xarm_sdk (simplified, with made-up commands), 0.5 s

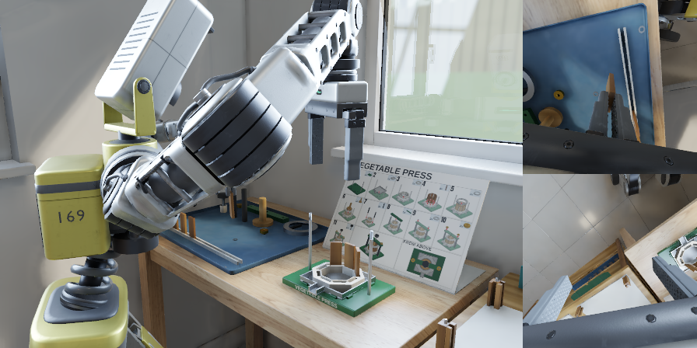R 330 -300 404, 0 0 -100, 0 100 0, 110. L 316 344 198, 3 1 -100, -100 2 -3, 7. Base. Camera 42 -881 535, 28 93 -22, 96 -29 -2
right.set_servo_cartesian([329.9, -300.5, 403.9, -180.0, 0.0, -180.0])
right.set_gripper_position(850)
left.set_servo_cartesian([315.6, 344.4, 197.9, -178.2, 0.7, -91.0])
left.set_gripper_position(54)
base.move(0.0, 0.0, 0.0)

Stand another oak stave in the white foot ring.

right.set_servo_cartesian([329.9, -300.6, 403.8, -180.0, 0.0, -180.0])
left.set_servo_cartesian([377.8, 262.4, 246.5, -177.1, 2.8, -111.6])
left.set_gripper_position(0)
